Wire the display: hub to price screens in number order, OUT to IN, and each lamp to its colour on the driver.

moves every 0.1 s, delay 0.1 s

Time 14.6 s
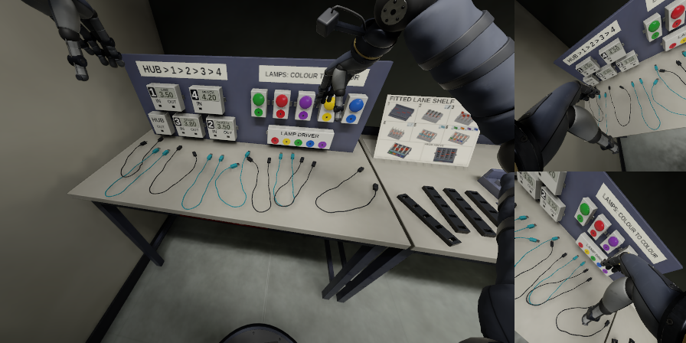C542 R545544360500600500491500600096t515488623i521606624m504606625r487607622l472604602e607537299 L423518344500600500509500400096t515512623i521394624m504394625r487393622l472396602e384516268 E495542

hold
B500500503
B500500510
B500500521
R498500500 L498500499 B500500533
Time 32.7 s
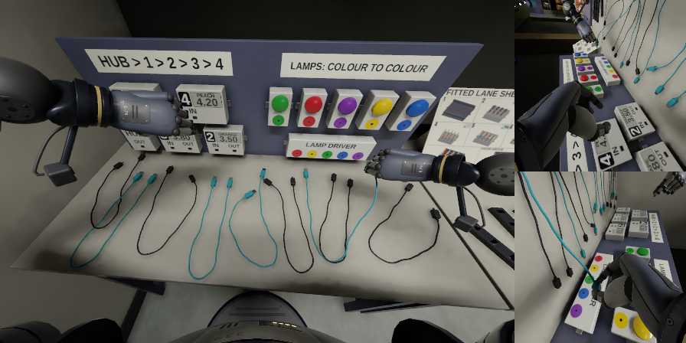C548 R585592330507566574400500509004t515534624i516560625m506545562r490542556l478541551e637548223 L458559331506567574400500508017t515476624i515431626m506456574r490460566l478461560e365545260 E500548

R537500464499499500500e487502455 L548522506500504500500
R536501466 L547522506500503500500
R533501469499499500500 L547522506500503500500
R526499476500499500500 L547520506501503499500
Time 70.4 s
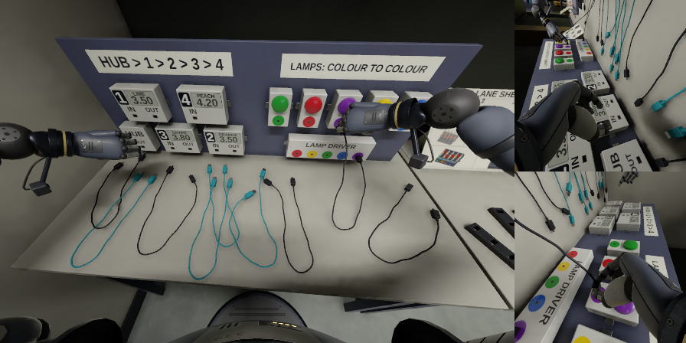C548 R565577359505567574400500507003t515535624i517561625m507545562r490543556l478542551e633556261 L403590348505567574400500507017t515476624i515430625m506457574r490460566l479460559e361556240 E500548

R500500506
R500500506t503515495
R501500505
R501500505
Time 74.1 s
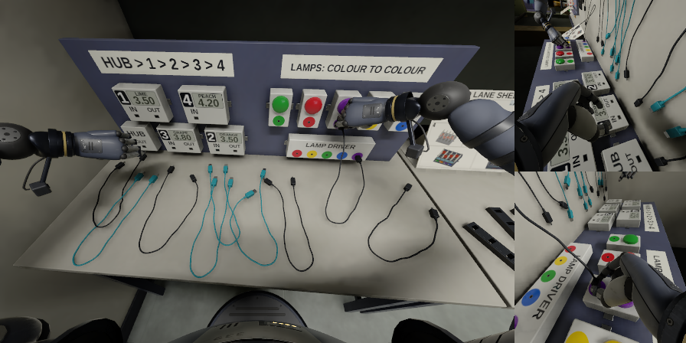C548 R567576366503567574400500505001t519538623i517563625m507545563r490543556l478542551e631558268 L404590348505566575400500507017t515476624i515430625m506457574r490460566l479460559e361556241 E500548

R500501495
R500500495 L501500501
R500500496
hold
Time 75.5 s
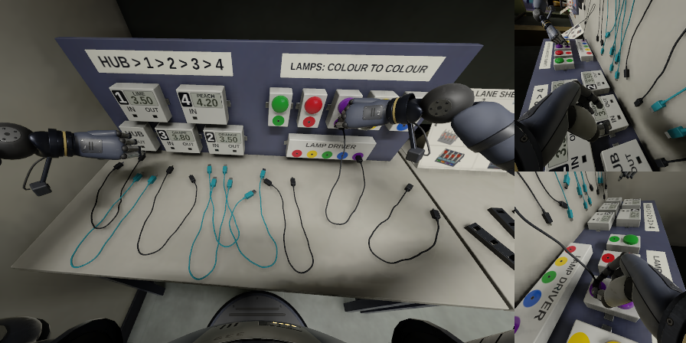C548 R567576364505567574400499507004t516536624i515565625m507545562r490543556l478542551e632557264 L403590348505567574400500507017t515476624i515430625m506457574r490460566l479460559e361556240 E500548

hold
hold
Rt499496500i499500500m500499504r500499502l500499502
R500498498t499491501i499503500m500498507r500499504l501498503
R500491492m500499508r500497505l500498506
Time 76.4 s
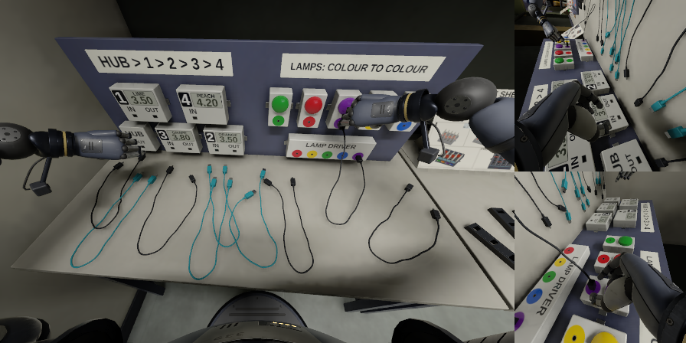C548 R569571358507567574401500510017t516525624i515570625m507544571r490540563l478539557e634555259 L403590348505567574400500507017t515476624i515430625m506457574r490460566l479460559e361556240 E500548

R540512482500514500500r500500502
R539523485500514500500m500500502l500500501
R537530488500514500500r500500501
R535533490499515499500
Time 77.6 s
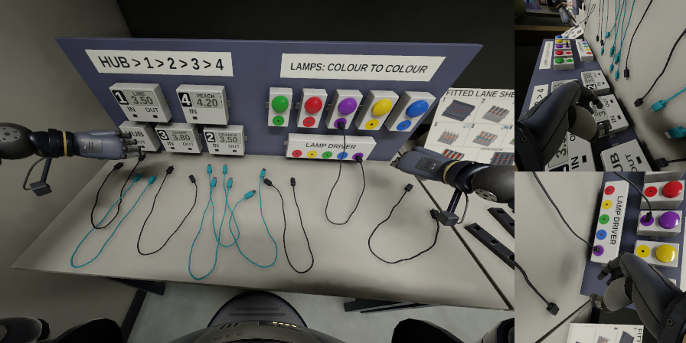C548 R618602340549567556425500566018t515524624i515570626m507543574r490541566l478539559e638549225 L403590348505567574400500507017t515476624i515430625m506457574r490460566l479460559e361556240 E500548

R528527493500507500500
R518523497
R509517500
R503508501
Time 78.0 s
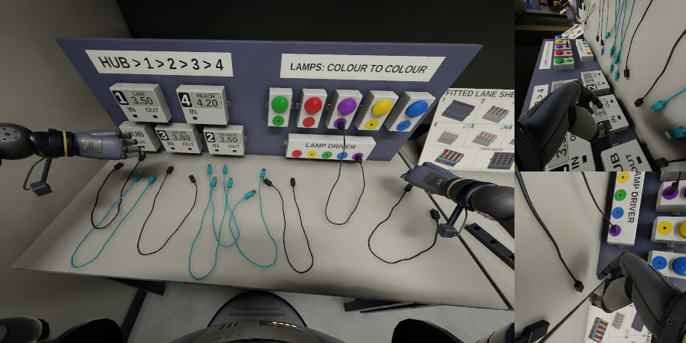C548 R631613336555567550432500574018t515524624i515570625m507543574r490541566l478539559e637551223 L403590348505567574400500507017t515476624i515430625m506457574r490460566l479460559e360556240 E500548

hold
hold
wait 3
R500500501
hold
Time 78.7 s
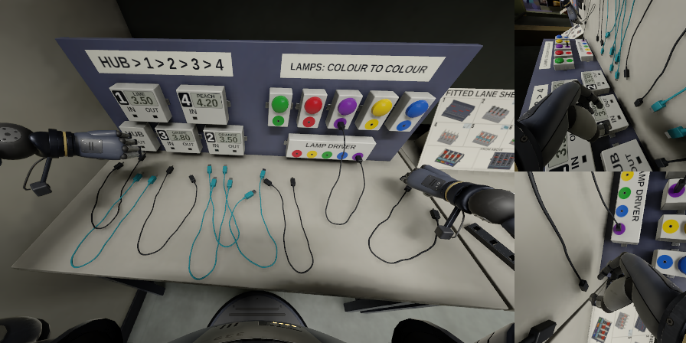C548 R631615337555567550432500574018t515524624i515570625m507543574r490541566l478539559e638551224 L403590348505567574400500507017t515476624i515430625m506457574r490460566l479460559e361556240 E500548

hold
hold
R501504502
R503508503
R505512504
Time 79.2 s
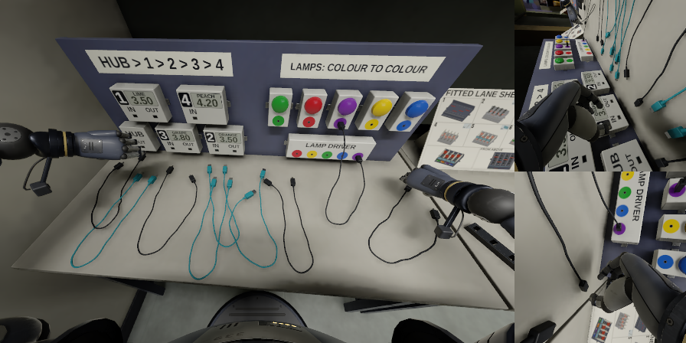C548 R632616337555567550432500574018t515524624i515570625m507543574r490541566l478539559e638551225 L403590348505567574400500507017t515476624i515430625m506457574r490460566l479460559e361556240 E500548

R505514504t500504500i500496500
R502514503t500505500i500495500
R501511501i500495500
R500506500t500504500i500495500
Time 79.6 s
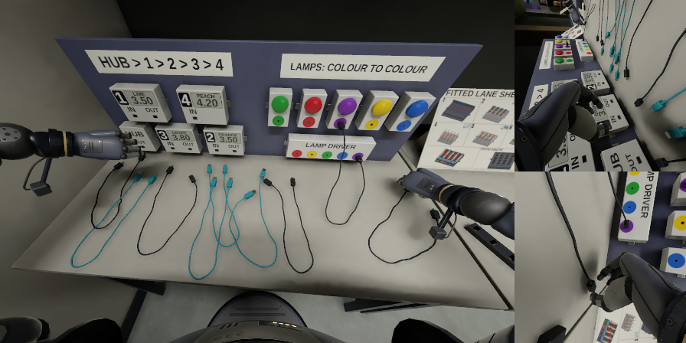C548 R633622339555567550432500574014t515527624i516567626m507543574r490541566l478539559e638553228 L403590348505567574400500507017t515476624i515430625m506457574r490460566l479460559e361556240 E500548

R500502500t500504500i500495500
Rt500504500i500494500
Rt500504500i500494500
Rt500502500
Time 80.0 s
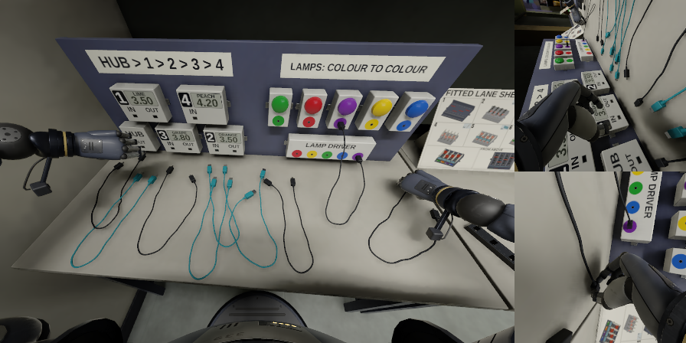C548 R633623339555567550432500574006t515531624i516561626m507543574r490541566l478539559e638553228 L403590348505567574400500507017t515476624i515430625m506457574r490460566l479460559e361556240 E500548

Rt500504499i501495498
R500499500t501509497i502491496m500500497r500500498l501500498
R498492500t501515495i502486494r500500497
R494484499500499500500t502517494i503485494m500500497l501500497
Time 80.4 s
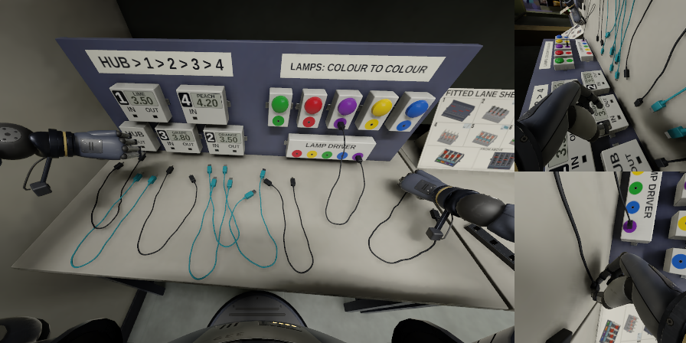C548 R633623339555567550432500574005t515532624i516559625m507543574r490541565l479539559e638553228 L403590348505567574400500507017t515476624i515430625m506457574r490460566l479460559e361556240 E500548

R483479498500495500500i503484494m500500497r500500497
R470477497500491501500m500500497r500500497l501500498
R461478496500488500500m500500497l500500498
R457480496500485500500m500500497r500500497l500500498
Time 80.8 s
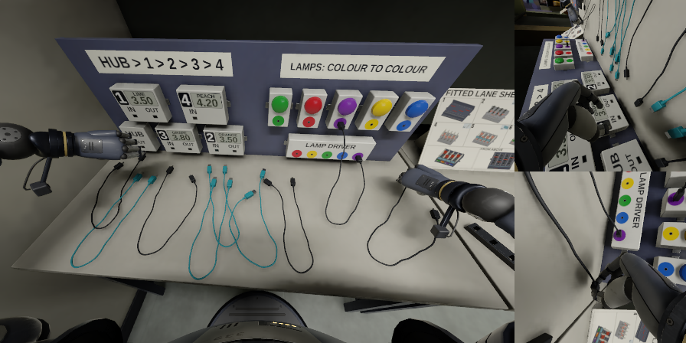C548 R626615338551567554428500569003t515533624i517559625m507544569r490540562l479539556e638551225 L403590348505567574400500507017t515476624i515430625m506457574r490460566l479460559e361556240 E500548

R455483496500483500500
R454485496500483500500m500500497r500501497l500501498
R453486497500484500500
R453487499500484501500m500500497l500501498
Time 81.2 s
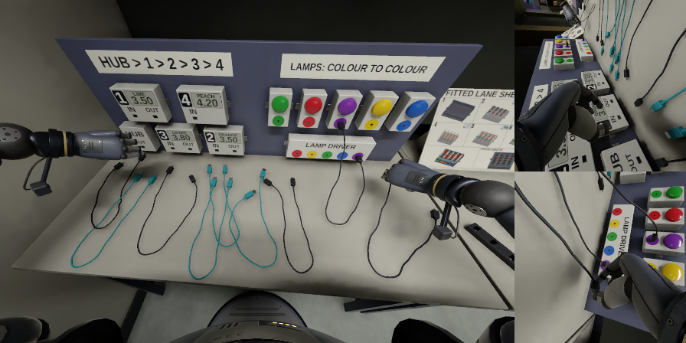C548 R606607337537567564413500550003t515533624i517559625m507544566r490541559l479540554e638548225 L403590348505567574400500507017t515476624i515430625m506457574r490460566l479460559e361556240 E500548

R453489502500483501500m500501498r500501498
R455494506500483500500
R465504518500483500500
R477515530500484500500r499501499l500501499
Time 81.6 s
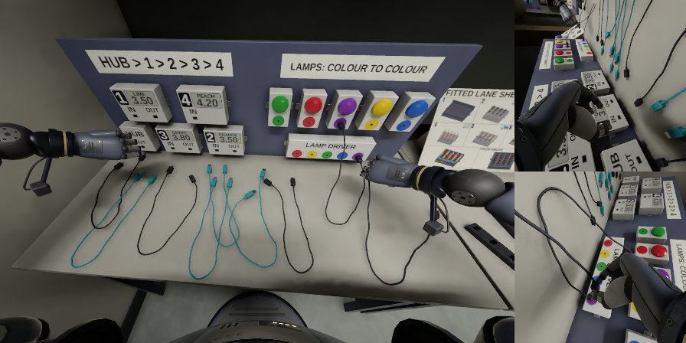C548 R585603338521567572404500527004t515533624i517559625m507544563r490542556l478541552e638551232 L403590348505567574400500507017t515476624i515430625m506457574r490460566l479460559e361556240 E500548

R490520537500487500500
R499518537500491500500e494519536
R502511530501495500500
R502504521501498500500
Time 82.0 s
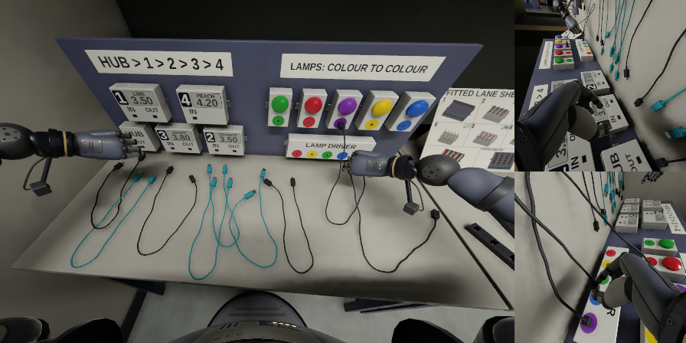C548 R579610352506567574400500508004t515533624i517559625m507545563r490543556l478542551e636560248 L403590348505567574400500507017t515476624i515430625m506457574r490460566l479460559e360556240 E500548

R501501511
hold
hold
hold
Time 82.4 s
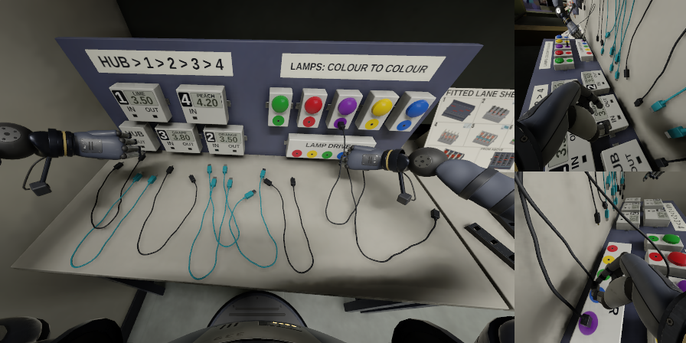C548 R579611358505567574400500507004t515533624i517559625m507545563r490543556l478542551e635563253 L403590348505567574400500507017t515476624i515430625m506457574r490460566l479460559e361556240 E500548

hold
R501500501500499500500t503516495
R501500503500498500500
R501500505
R501500506
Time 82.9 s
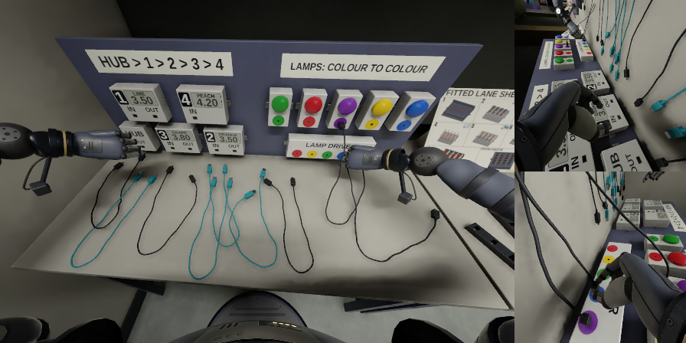C548 R580611359504567574400500505004t516533624i517559625m507545563r490543556l478542551e635563254 L403590348505567574400500507017t515476624i515430625m506457574r490460566l479460559e361556240 E500548

R500500505
R501500505
R502500505
R502500505
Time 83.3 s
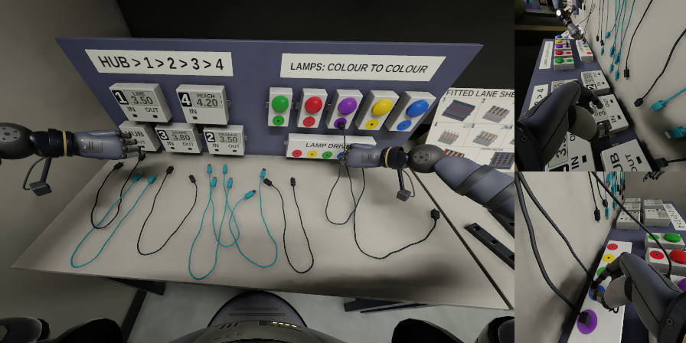C548 R580611361504567574400500505004t516533624i517559625m507545563r490543556l478542551e634564255 L403590348505567574400500507017t515476624i515430625m506457574r490460566l479460559e361556240 E500548

hold
hold
R502501506t502520493i502481493
R502501509t504531486i505470485r500500501l500500501
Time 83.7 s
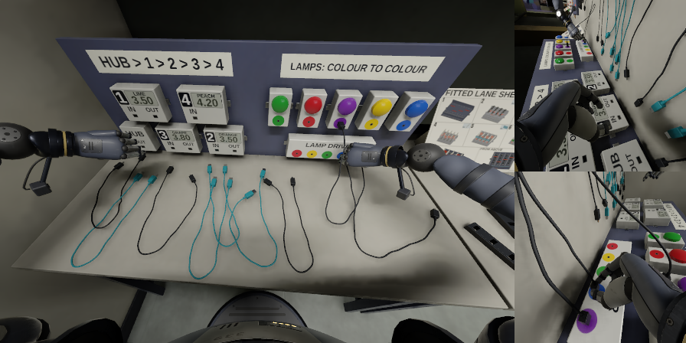C548 R580611362503567574400500505004t517533624i517559625m507545563r490543556l478542551e634564256 L403590348505567574400500507017t515476624i515430625m506457574r490460566l479460559e361556240 E500548

R503501511t504535483i507467482
R504501513i507467482r500501500 L500501502
R505502513l501500500 L500501502
R507502514t501533483i507466481
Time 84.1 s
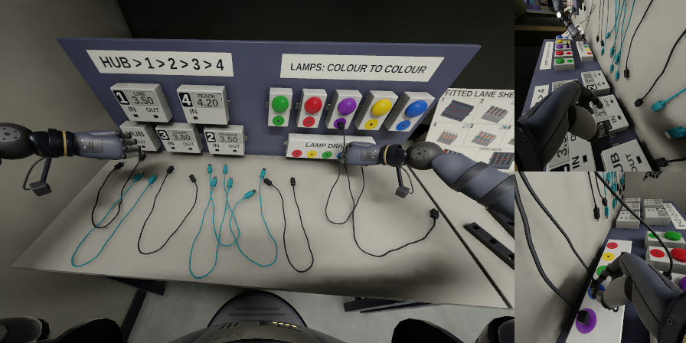C548 R580611364503567574400500504002t519534624i516559625m507545563r490543556l478542552e634565258 L403590348505566575400500507017t515476624i515430625m506457574r490460566l479460559e361556241 E500548

R508503515
R508504516
R508503516
R509503517 L502501504
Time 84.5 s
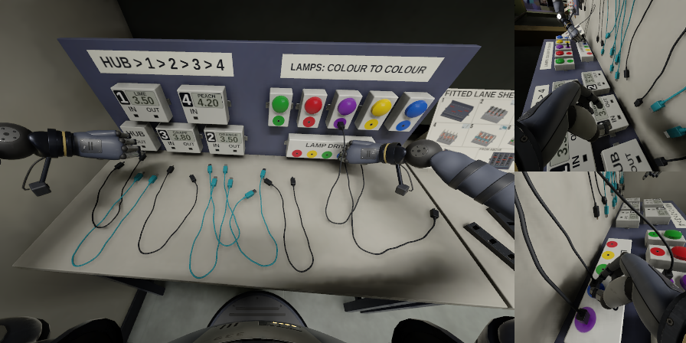C548 R581611365502567574400500503002t520535623i516559625m507545563r490543556l478542551e633566260 L403590348505566575400500507017t515476624i515430625m506457574r490460566l479460559e361556241 E500548

R509503518 L501502504
hold
hold
hold
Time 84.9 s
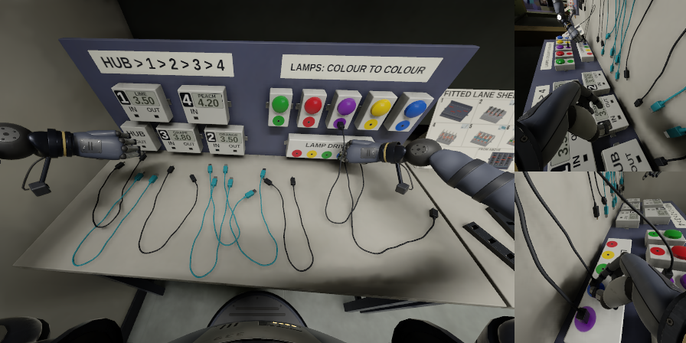C548 R581611366502568573400499503002t521535623i517559625m507545563r490543556l478542551e633566261 L403589348505566575400500507017t515476624i515430625m506457574r490460566l479460559e361556241 E500548

R506503511
R503503505
R501502499
R500502494 L502501503
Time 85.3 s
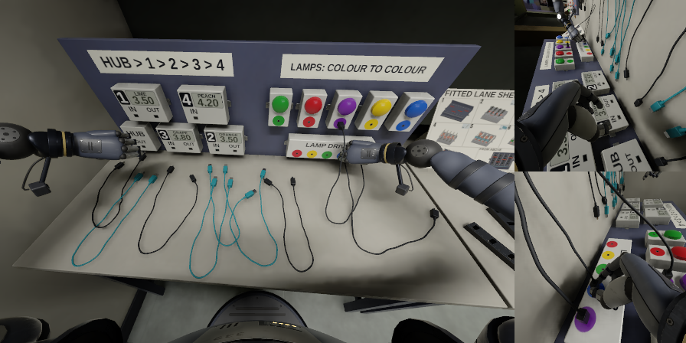C548 R581610365502567574400500504002t520535623i516559625m507545563r490543556l478542551e633566259 L403590348505566575400500507017t515476624i515430625m506457574r490460566l479460559e361555240 E500548

R500501495
R500501496
hold
hold
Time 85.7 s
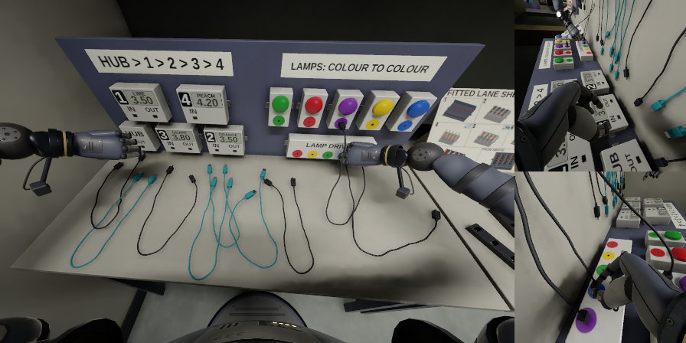C548 R580611363503566575400500505002t517535623i516559625m507545563r490543556l478542551e634565256 L403590348505567574400500507017t515476624i515430625m506457574r490460566l479460559e361556239 E500548

R500499499500500500500 B500500500
Rt505533484
hold
hold
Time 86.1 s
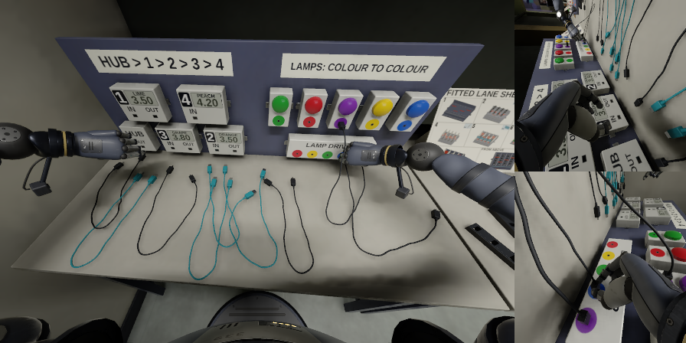C548 R580611363503566575400500505002t517535623i516559625m507545563r490543556l478542551e634565257 L403590348505567574400500507017t515476624i515430625m506457574r490460566l479460559e361556240 E500548

R500500500
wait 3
Rt505533485i507467483
Rt502516495i503483494
Rt500499500i501500500
Rt500498500i500501500
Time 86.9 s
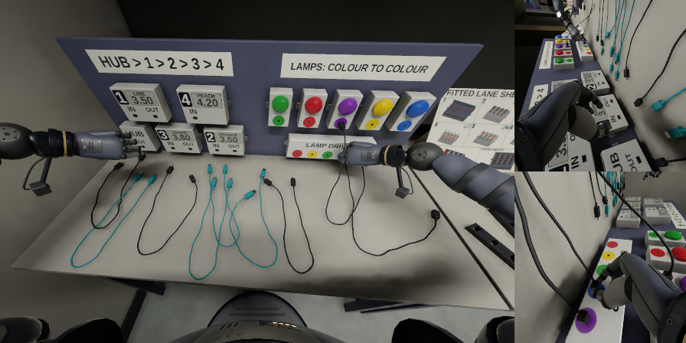C548 R580611363504566575400500505003t517534624i516559625m507545563r490543556l478542551e634565257 L403590348505567574400500507017t515476624i515430625m506457574r490460566l479460559e361556240 E500548

Rt500497499i499502499
Rt500497499i499503499
Rt500497500i500503500
Rt500498500
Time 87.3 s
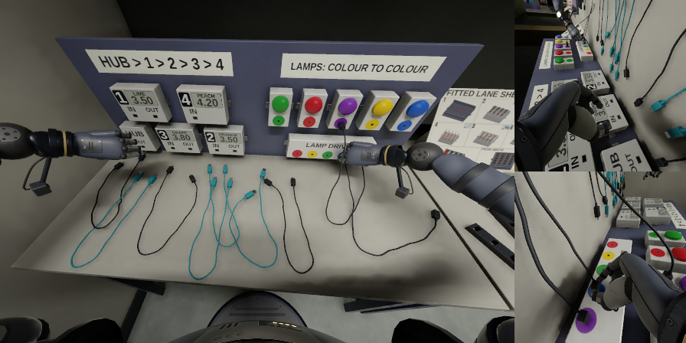C548 R580611363504566575400500505008t517531623i516562625m507545563r490543556l478542551e634565257 L403590348505567574400500507017t515476624i515430625m506457574r490460566l479460559e361556240 E500548

Rt499497501i500503501m500499504r500500503l500500502
R500495495t499495501i500505500m500500506r500498506l501498505
R501489488t498495501m500499504r500499504l500499503
R506483479500502500500m500500506r500498505l501498505
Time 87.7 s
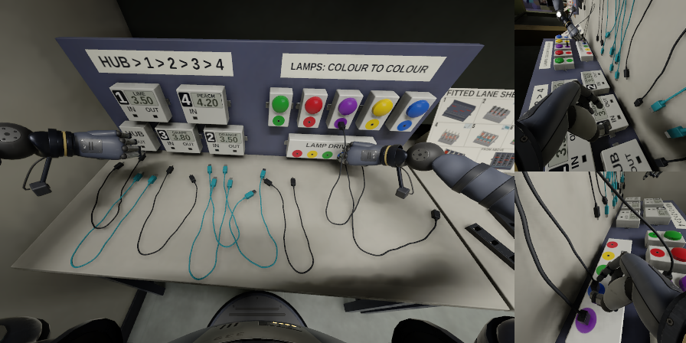C548 R580610362503566575400500505013t517527624i516567626m507544567r490543559l478541554e634564256 L403590348505567574400500507017t515476624i515430625m506457574r490460566l479460559e361556240 E500548

R513481471499505500500i499501500m499500505r500498503
R522485465500507500500m499500505r500498503
R530493463500509500500r500500502l500500502
R535500463500510500500r500500502
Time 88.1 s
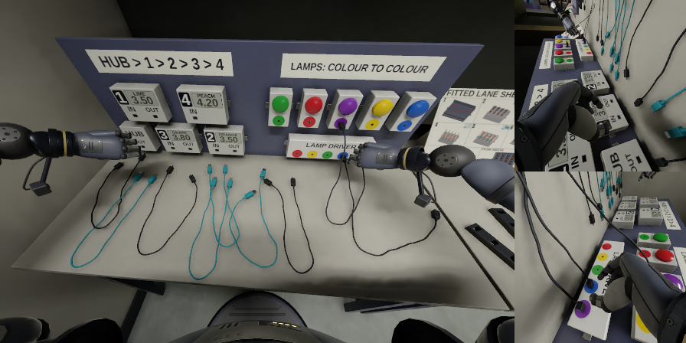C548 R586603351509567574401500511018t515524624i515570625m506544573r490540564l479539558e637557243 L403590348505567574400500507017t515476624i515430625m506457574r490460566l479460559e361556240 E500548

R537505465500511500500m500500501
R539507467499511500500
R539507468499510500500
R540507469500510500500
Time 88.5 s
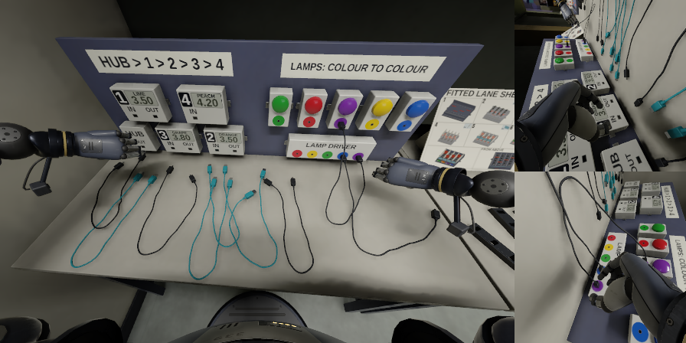C548 R602605335520567572404500527018t515524624i515570625m506543574r490540566l478539560e637546224 L403590348505567574400500507017t515476624i515430625m506457574r490460566l479460559e361556240 E500548

R540508469500511500500
R540508469500511500500
R540508469500510500500
R539510470500509500500
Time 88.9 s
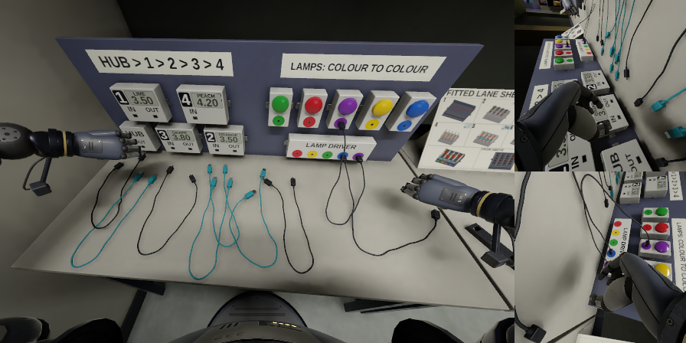C548 R620608322531567568409500542018t515524624i515570625m506543574r490540566l478539560e634543208 L403590348505567574400500507017t515476624i515430625m506457574r490460566l479460559e361556240 E500548

R537512473499508500500
R529514480499505500500
R519515489
R510512496
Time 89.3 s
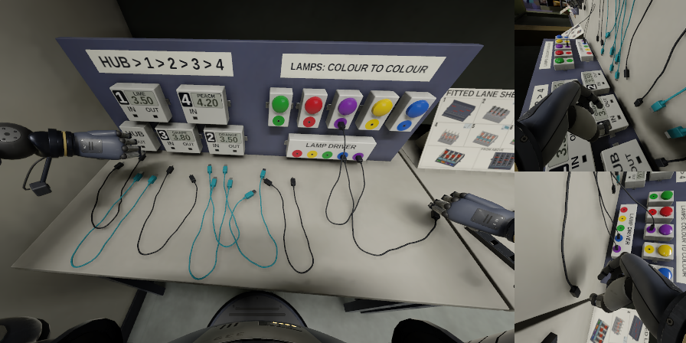C548 R635613310538567564414500552018t515524624i515570625m506543574r490540566l478539560e630548197 L403590348505567574400500507017t515476624i515430625m506457574r490460566l479460559e361556240 E500548

hold
R500501500
hold
hold
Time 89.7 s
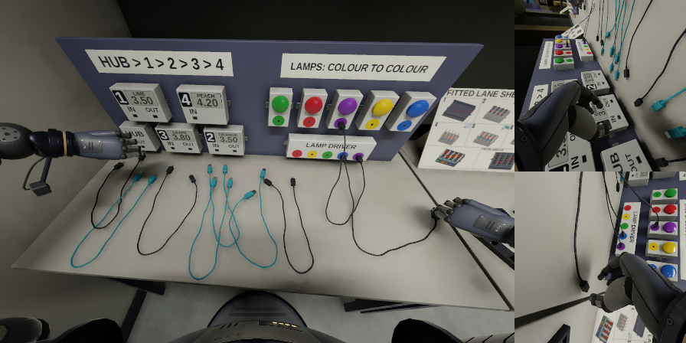C548 R638616309538567563415500552018t515524624i515570625m506543574r490540566l478539560e629551196 L403590348505567574400500507017t515476624i515430625m506457574r490460566l479460559e361556240 E500548

hold
hold
R501500499
hold
hold
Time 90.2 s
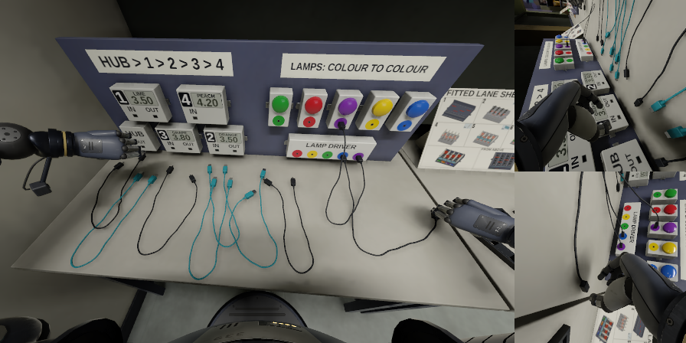C548 R638616309538567563415500552018t515524624i515570625m506543574r490540566l478539560e629551196 L403590348505567574400500507017t515476624i515430625m506457574r490460566l479460559e361556240 E500548

hold
R501504502
R502508505
R503512506
R503514505t500504500i500496500
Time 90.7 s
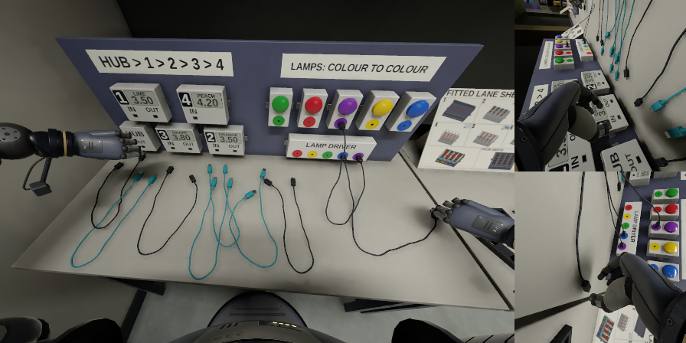C548 R639617310539567563415500552018t515524624i515570625m506543574r490540566l478539560e630552197 L403590348505567574400500507017t515476624i515430625m506457574r490460566l479460559e361556240 E500548

R502513503t500505500i500495500
R501511501t500505500i500495500
R500507500t500505500i500495500
Rt500504500i500495500
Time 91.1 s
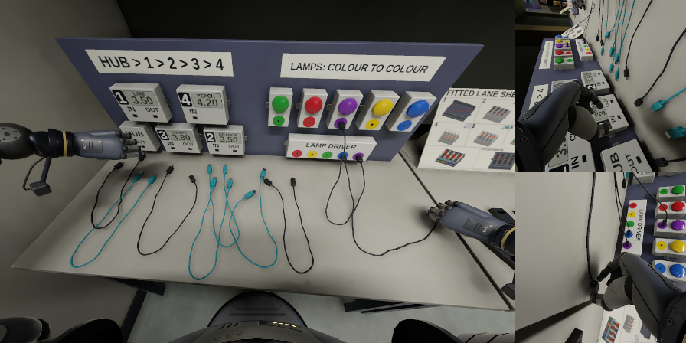C548 R640623311539567563415500552011t515528624i515566625m506543574r490540566l478539560e631556200 L403590348505567574400500507017t515476624i515430625m506457574r490460566l479460559e361556240 E500548

Rt500504500i501495500
Rt500504500i501494500
Rt499500500i500498500
Rt500506498i500493498m500500499l500500499
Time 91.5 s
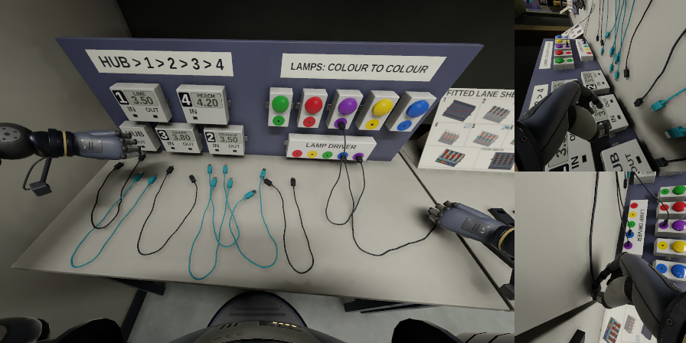C548 R640624311539567563415500552005t515532625i516561626m506543574r490540566l478539560e631556200 L403590348505567574400500507017t515476624i515430625m506457574r490460566l479460559e361556240 E500548

Rt501513495i502487495m500500497r500500497l501500497
R500499501t502518494i503484494
R499492502m500500497r500500497
R497483504i503484494m500500497r500500497l501500498
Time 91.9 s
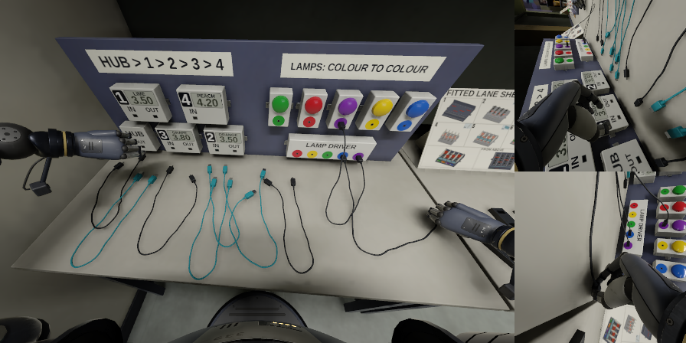C548 R639623312538567563415500552003t515533624i516559625m506543572r490540563l479539557e631556200 L403590348505567574400500507017t515476624i515430625m506457574r490460566l479460559e361556240 E500548

R493474509500497500500m500500497l501500498
R489467517501493500500i502484494m500500497r500500497l500500498
R485465524500490500500m500500497r500500497l500500498
R483465528500489500500e508492523
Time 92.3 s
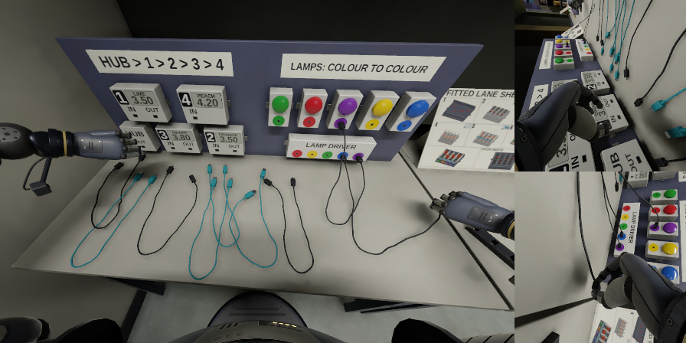C548 R637613316535567566412500548003t515533624i517559625m506544569r490540561l479539555e632552202 L403590348505567574400500507017t515476624i515430625m506457574r490460566l479460559e361556240 E500548

R482465531500488500500t502517494m500500497r500501498l500501498
R481466531500488500500
R480467531500488500500t503517494m500500497r500501498l500501498
R480467531501488500500
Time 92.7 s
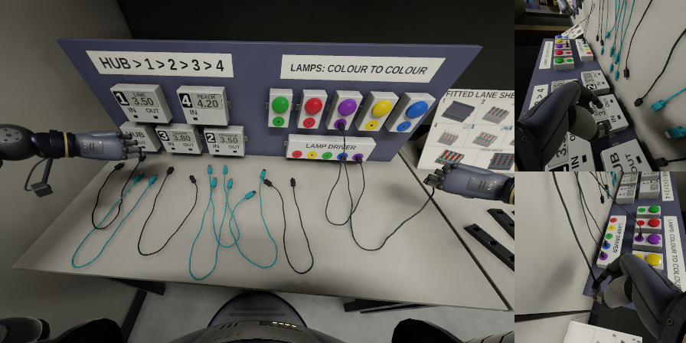C548 R628599329524567570405500532003t515533624i516559625m506544565r490540558l479540553e635550212 L403591348505567574400500507017t515476624i515430625m506457574r490460566l479460559e361556240 E500548

R481467532501488500500
R482468533500488500500m500501499r499502499l500501499
R484471534500490500500
R487476533500493500500
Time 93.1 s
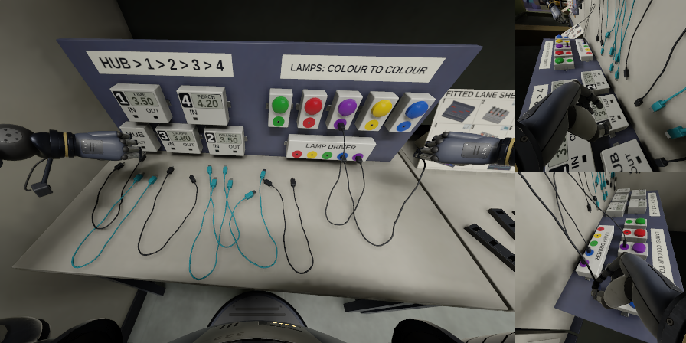C548 R619585343510567574401500514003t516533624i516559625m506544563r490541556l478541551e638552228 L403591348505567574400500507017t515476624i515430625m506457574r490460566l479460559e361556240 E500548

R492484527500496500500
R496492520
R499497511501500500500
hold
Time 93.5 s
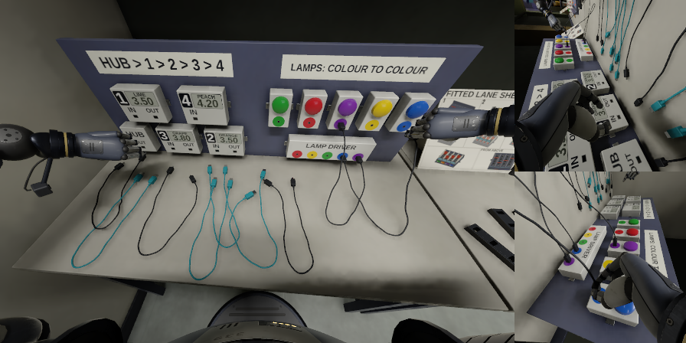C548 R615577354505567574400500507003t516533624i516559625m506545563r490542556l478542551e638553242 L403591348505567574400500507017t515476624i515430625m506457574r490460566l479460559e361556240 E500548

hold
hold
hold
R500500502
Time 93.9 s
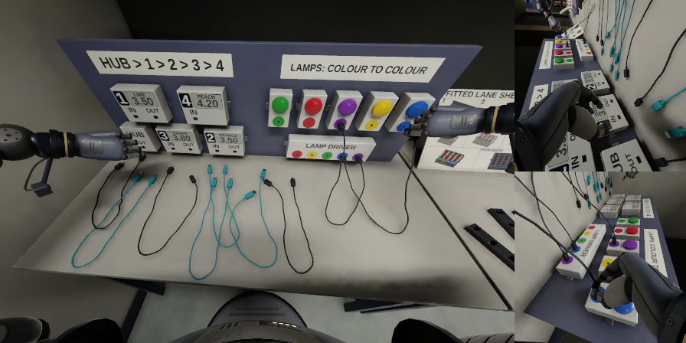C548 R615577355505566575400500507003t516533624i516559625m506545563r490542556l478542551e637553243 L403591348505567574400500507017t515476624i515430625m506457574r490460566l479460559e361556240 E500548

R500500504
R500500505
R501500506
R501500506
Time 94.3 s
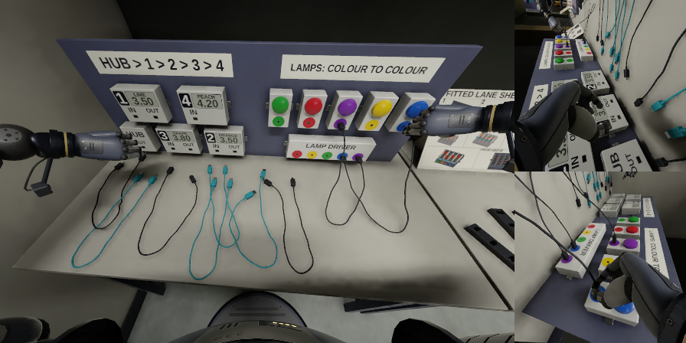C548 R615577357505566575400500507003t516533624i516559625m506545563r490542556l478542551e637553244 L403591348505567574400500507017t515476624i515430625m506457574r490460566l479460559e361556240 E500548

R501500505
R501500505
R502500505
R502501505
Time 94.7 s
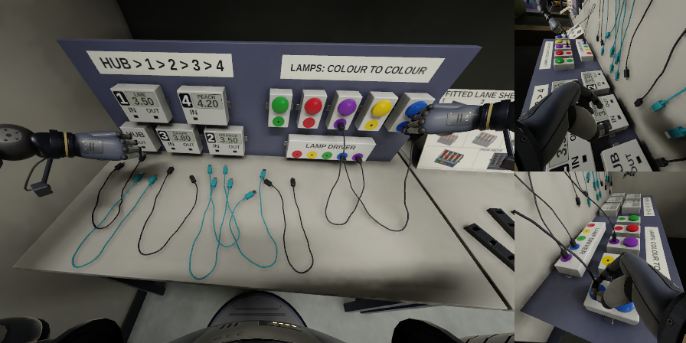C548 R615577359505567574400500506003t517534624i516559625m506545563r490542556l478542551e637553247 L404590348505567574400500507017t515476624i515430625m506457574r490460566l479460559e361556240 E500548

hold
Rt500516495r500501500
hold
Rt500520493i503479491
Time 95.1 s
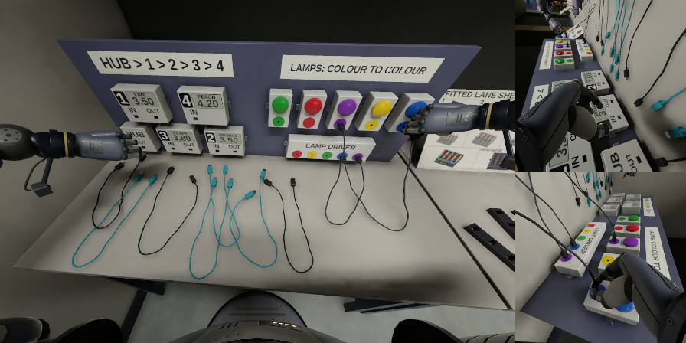C548 R616577359505567574400500506003t517534624i516559625m506545563r490543556l478542551e637553248 L404590348505567574400500507017t515476624i515430625m506457574r490460566l479460559e361556240 E500548

R503501507t502531486i506469484m500500501l500500501
R504501509t502534483i507466481
R505501511t502535483i507466481
R506503513m500500499l501500500
